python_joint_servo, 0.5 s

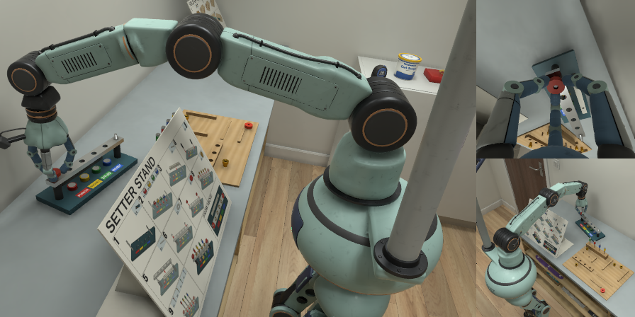R joints -5 66 42 -1 67 71, 690 57 102, 1 -1 -100, 42 -91 2, 24, tips 0 -19 147, 18 10 146, -17 9 146. Torso joints 317. Base. Camera 172 728 688, 10 -83 -56, -98 -18 10
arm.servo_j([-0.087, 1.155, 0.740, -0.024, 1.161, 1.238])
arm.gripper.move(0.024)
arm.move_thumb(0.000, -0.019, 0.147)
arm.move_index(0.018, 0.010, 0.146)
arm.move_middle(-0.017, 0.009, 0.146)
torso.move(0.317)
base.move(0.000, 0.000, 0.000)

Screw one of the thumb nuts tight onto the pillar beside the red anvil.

arm.servo_j([-0.087, 1.152, 0.746, -0.021, 1.153, 2.295])
arm.gripper.move(0.009)
arm.move_thumb(0.000, -0.008, 0.142)
arm.move_index(0.007, 0.003, 0.141)
arm.move_middle(-0.006, 0.002, 0.140)
